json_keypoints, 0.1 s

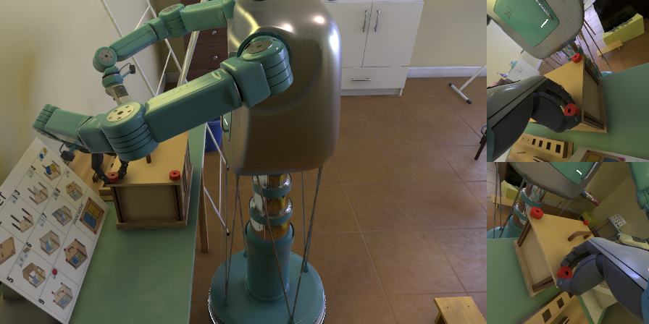R 450 -137 928, -1 0 -100, -52 85 1, 23, tips 14 28 123, 24 65 125, 6 68 126. L 451 135 927, 0 0 -100, 84 55 0, 22, tips 18 -28 124, 23 -65 125, 6 -66 125. Base. Camera 123 1048 1597, -3 -82 -57, -100 4 -1
{"right": {"points": [451.2, -136.7, 1047.8, 461.6, -155.0, 927.7, 439.1, -118.1, 927.9], "thumb": [13.9, 28.5, 123.5], "index": [24.3, 65.0, 125.1], "middle": [6.3, 68.4, 125.6]}, "left": {"points": [451.0, 134.7, 1046.6, 468.2, 146.2, 926.5, 432.9, 122.9, 926.6], "thumb": [17.6, -28.3, 124.0], "index": [23.5, -65.3, 124.8], "middle": [6.3, -65.7, 125.0]}, "base": [0.0, 0.0, 0.000]}

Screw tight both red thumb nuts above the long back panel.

{"right": {"points": [452.9, -136.4, 1048.1, 459.9, -148.2, 928.1, 446.0, -124.0, 928.1], "thumb": [17.2, 42.6, 119.6], "index": [22.5, 57.5, 123.1], "middle": [6.2, 57.6, 122.0]}, "left": {"points": [451.0, 135.1, 1046.4, 462.3, 142.2, 926.4, 438.9, 127.5, 926.5], "thumb": [15.0, -46.3, 118.4], "index": [22.5, -58.9, 122.8], "middle": [6.3, -56.8, 121.5]}}
